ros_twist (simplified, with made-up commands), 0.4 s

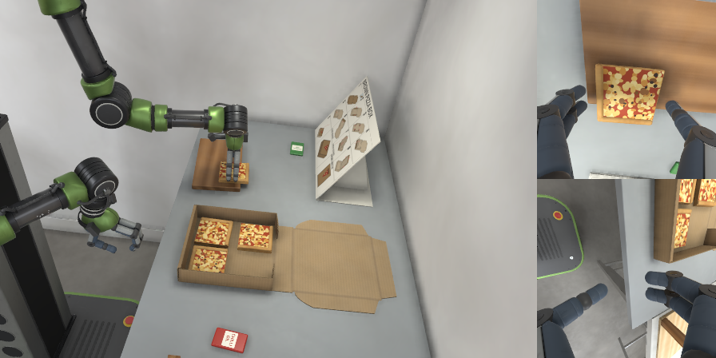R 268 -61 916, 46 0 -89, 89 1 46, 45, tips 0 -32 130, 12 31 131, -12 31 131. L 492 376 880, 0 0 -100, -7 100 0, 110, tips 0 64 145, 12 -63 147, -12 -63 147. Base. Camera 599 -809 1828, 1 77 -64, 99 6 9

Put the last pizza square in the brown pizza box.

right_twist: {linear: {x: 0.000, y: 0.000, z: 0.000}, angular: {x: 0.00, y: 0.00, z: 0.00}}
right_gripper: {position: 0.046}
right_thumb: {thumb_x: 0.000, thumb_y: 0.000, thumb_z: 0.000}
right_index: {index_x: 0.000, index_y: 0.000, index_z: 0.000}
right_middle: {middle_x: 0.000, middle_y: 0.000, middle_z: 0.000}
left_twist: {linear: {x: 0.000, y: -0.002, z: -0.043}, angular: {x: 0.00, y: 0.00, z: 0.00}}
left_gripper: {position: 0.109}
left_thumb: {thumb_x: 0.000, thumb_y: 0.000, thumb_z: 0.000}
left_index: {index_x: 0.000, index_y: 0.000, index_z: 0.000}
left_middle: {middle_x: 0.000, middle_y: 0.000, middle_z: 0.000}
cmd_vel: {linear: {x: 0.000, y: 0.000}, angular: {z: 0.000}}
